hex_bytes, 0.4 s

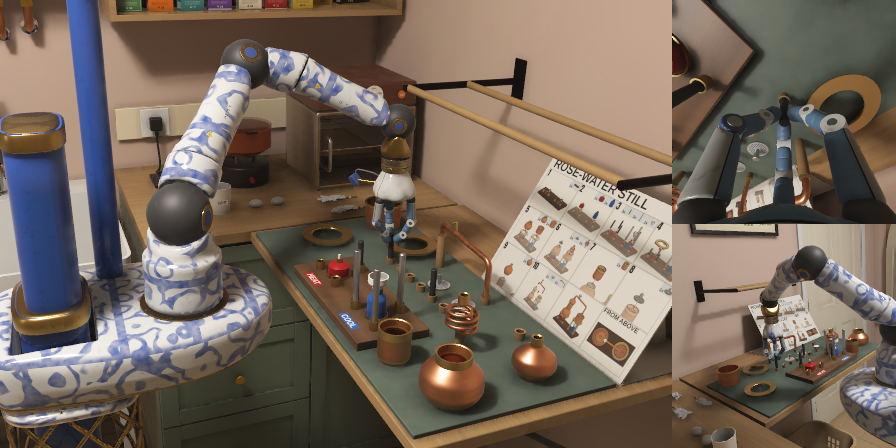R 138 634 1470, 1 100 0, 80 -1 60, 8, tips 0 -12 147, 11 7 147, -10 6 147. Base. Camera 708, 1 38 92, 100 -3 0

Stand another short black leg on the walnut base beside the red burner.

80F7B568C800800800FFF8008507C97A17C97BB86E7BC7B6800800800
